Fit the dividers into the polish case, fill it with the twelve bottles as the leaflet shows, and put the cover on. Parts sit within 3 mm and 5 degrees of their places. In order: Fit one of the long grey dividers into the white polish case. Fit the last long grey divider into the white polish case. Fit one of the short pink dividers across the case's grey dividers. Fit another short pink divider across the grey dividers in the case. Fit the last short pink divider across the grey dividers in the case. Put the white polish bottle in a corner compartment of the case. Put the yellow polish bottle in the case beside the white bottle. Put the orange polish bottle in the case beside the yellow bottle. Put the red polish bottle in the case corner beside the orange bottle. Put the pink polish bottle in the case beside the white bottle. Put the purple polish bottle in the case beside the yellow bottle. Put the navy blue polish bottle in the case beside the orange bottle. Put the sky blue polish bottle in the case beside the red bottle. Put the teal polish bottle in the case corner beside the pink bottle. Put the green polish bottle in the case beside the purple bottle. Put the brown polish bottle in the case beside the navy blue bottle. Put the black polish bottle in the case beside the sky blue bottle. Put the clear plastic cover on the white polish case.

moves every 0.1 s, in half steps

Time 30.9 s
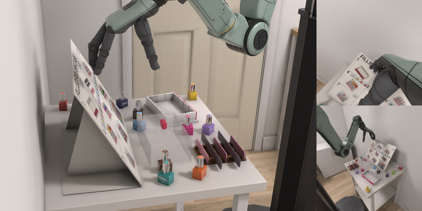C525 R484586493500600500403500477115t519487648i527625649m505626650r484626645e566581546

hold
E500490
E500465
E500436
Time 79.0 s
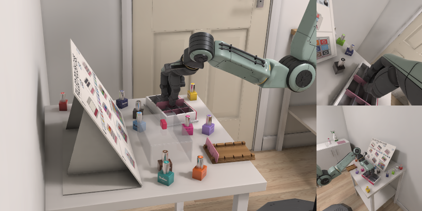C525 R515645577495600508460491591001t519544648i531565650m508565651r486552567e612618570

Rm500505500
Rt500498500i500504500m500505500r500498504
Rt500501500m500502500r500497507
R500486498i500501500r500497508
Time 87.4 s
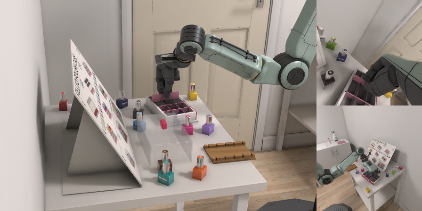C525 R511643586496600507468492594000t519548648i531564650m508566649r486552568e607616571

R500502502500498500500
hold
R500506500500496500500
R500510500
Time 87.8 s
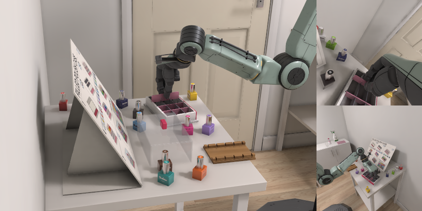C525 R511643586496600506466492594000t519548648i531564650m508566649r486552568e608616572

R500510500
R500506500t501510497m500495498
hold
hold
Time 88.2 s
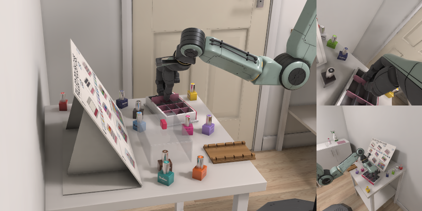C525 R511645586496600507466492594000t519548648i531564650m508565649r486552568e608617572

hold
Rt501505498i499497499m500498499
Rt500500499i500499500m499500500
Rt500499500i500501500m500501500
hold
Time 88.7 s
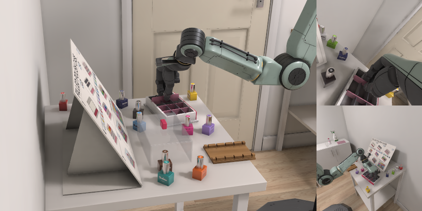C525 R511645586496600507466492594000t519546648i531565650m508566649r486552568e608617572

Rt500499500i500502500m500501500
Rm500502500
Rt500497500i500503500m500503500
Rt500498500i500504500r500499502
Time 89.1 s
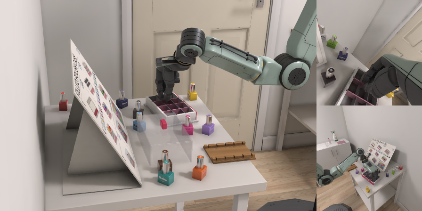C525 R511645586496600507466492594005t519544648i531567650m508569649r486552568e608617572

Rr500498506
Rt501499500r500497508
R500490500r500498508
R500472500
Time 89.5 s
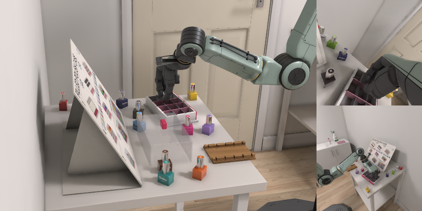C525 R511643586496600506466492594008t519543648i531570650m508570649r487548577e608617572

R500454500r500500503
R500438500
R500434500r500500501
R500440500
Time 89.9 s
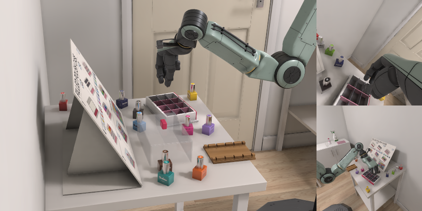C525 R511630586495600506466492594008t519543648i531570650m508570649r487548579e604615571

R498458500
R500482500
R500496500
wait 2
Rt500498501i500503501
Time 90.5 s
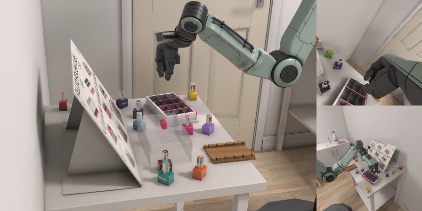C525 R511626586496600506466492594008t519543648i531570650m508570649r487548579e601614570

Rt499486503i499516503m499491492
Rt500467503i498534503m499480471
Rt501458501i491543499m500484454
Rt501460496i491537495m501495455
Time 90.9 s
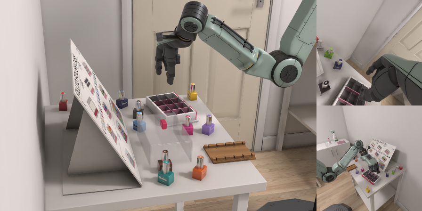C525 R511626586496600507466492594046t519512652i528605654m507550618r487548579e601614570

Rt500475496m501501474
Ri497508497
Ri498502499m500500496
hold
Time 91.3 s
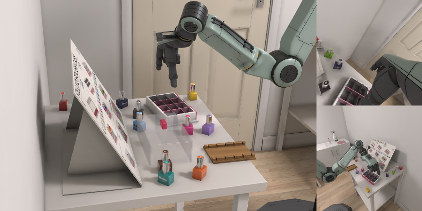C525 R511626586496600507466492594081t519488648i520623649m508552591r487548579e601614570

R496504501500496500500t500503501i499497501
R487514501500492500500t500507501i499494501
R480518499500490500500t500510501i500491501
R474518498500488500500t500510500i500491499
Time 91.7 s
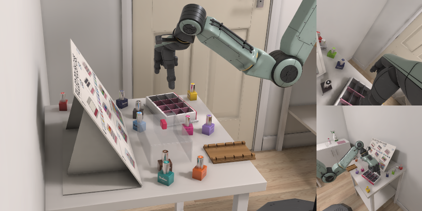C525 R509628586496600506461493592069t519495649i519613652m508552590r487548579e601614571

R465512500498484500500t500510500i500497498
R455508500498482500500t500510500i500499498
R449504500498482500500t500511500i500497499
R444502501498480500500t500511500i500493500
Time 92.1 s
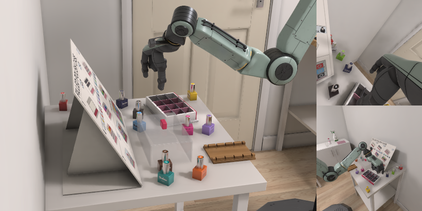C525 R499631586496600505449494586053t519508649i520608650m508552590r487548579e597612571

R442500501500480500500t500510500i500490500
R445500499500480500500t500510500i500490500
R445500499498478501500t500509500i500489500
R443498499498478501500t500509500i500489500
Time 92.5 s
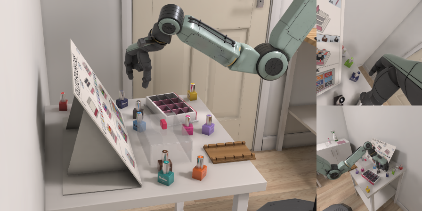C525 R486631586497600503436495577034t519520649i520595650m508552590r487548579e590609573

R442498501498480500500t500509500i500489500
R440498500498480500500t500509500i500489500
R442500501500480500500t500499500i500498500
R442500501500480500500t501504499i501494499m500501499r500500499
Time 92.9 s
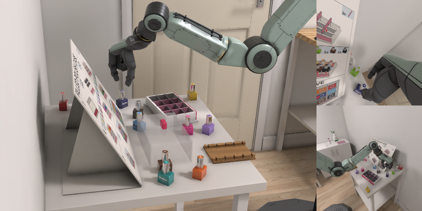C525 R475631586498600502426497567019t519530649i520584650m508552590r487548579e581603574

R443498499498478500500t500501500i500498500m500501500r500500501
R443498499498478501500t500504500i500496500r500500501
R442500501500480502500t499500500i499500500
R442500501500480500500t500506499i500494499m500500499r500500498
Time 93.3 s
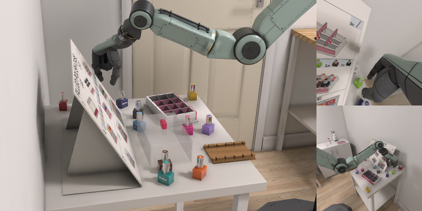C525 R460631586498600501415498553016t519531649i520581650m508553589r487548580e572597576

R445500499498480500500t500501500i500499500m500500501r500500499
R447500498498480500500t500502500i500498500m500500501
R451502499500482500500t501506499i501494499m500500498r500500499
R455506500500484502500t500501500i500499500m500501500r500500501
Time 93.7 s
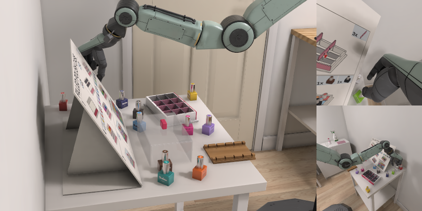C525 R449631586500600500408500540011t520535648i521577650m508552589r487548579e563587578

R463510499500486502500t500498500i500502500m500500501
R473514500500488500500
R482518500500490500500
R488520499500492502500
